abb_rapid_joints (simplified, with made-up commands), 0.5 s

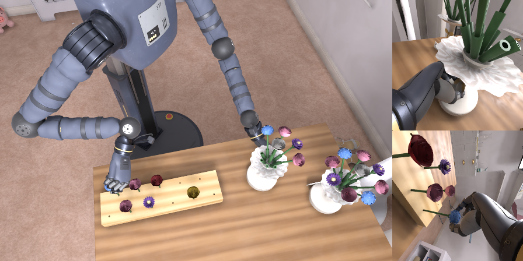R joints -38 45 -8 136 -25 -107 48, 210 -447 168, -41 -58 -71, 82 -58 0, 21, tips 15 20 124, 15 68 125, 6 44 71, -10 40 62, -21 39 56. L joints 32 4 -54 50 -10 -14 106, 632 -57 42, 23 -73 -64, -95 -31 0, 10, tips 15 -28 124, 16 -60 125, 7 -46 62, -10 -43 56, -22 -42 51. Torso joints 784. Base. Camera 641 -549 1095, -28 42 -86, 84 55 -1
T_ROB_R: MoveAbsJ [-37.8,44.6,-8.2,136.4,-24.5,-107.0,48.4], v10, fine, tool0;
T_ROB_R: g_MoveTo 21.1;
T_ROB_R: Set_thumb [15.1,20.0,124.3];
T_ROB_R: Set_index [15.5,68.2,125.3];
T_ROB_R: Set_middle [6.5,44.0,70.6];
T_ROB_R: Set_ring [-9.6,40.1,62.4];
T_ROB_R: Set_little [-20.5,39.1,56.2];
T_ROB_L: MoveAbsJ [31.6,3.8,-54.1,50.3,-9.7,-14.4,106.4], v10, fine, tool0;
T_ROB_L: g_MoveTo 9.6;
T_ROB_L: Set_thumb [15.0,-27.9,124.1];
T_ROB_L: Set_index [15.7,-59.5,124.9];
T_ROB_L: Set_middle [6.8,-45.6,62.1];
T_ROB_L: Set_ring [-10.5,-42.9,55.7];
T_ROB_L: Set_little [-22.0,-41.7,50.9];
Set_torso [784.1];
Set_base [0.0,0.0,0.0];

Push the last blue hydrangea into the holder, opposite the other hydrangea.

T_ROB_R: MoveAbsJ [-47.6,47.2,13.9,138.0,-12.2,-89.8,37.4], v200, fine, tool0;
T_ROB_R: g_MoveTo 4.6;
T_ROB_R: Set_thumb [15.3,30.8,122.6];
T_ROB_R: Set_index [16.4,58.7,123.4];
T_ROB_R: Set_middle [6.5,44.0,64.6];
T_ROB_R: Set_ring [-9.5,40.9,56.7];
T_ROB_R: Set_little [-20.8,40.3,52.1];
T_ROB_L: MoveAbsJ [31.7,4.1,-54.5,50.8,-9.1,-14.8,106.4], v10, fine, tool0;
T_ROB_L: g_MoveTo 0.0;
T_ROB_L: Set_thumb [19.0,-47.0,118.1];
T_ROB_L: Set_index [18.7,-40.9,117.9];
T_ROB_L: Set_middle [6.8,-45.7,62.1];
T_ROB_L: Set_ring [-10.7,-43.1,55.3];
T_ROB_L: Set_little [-21.2,-40.8,51.8];
Set_base [0.2,0.0,0.0];
